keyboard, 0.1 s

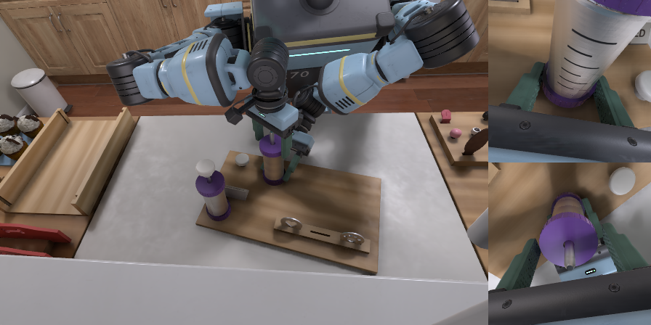R 20 487 455, 2 100 1, -68 0 73, 74. L 27 601 459, -49 50 -71, -82 1 57, 58. Base. Camera 628, -7 77 64, 100 9 0

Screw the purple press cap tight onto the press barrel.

R> q1 L> x14
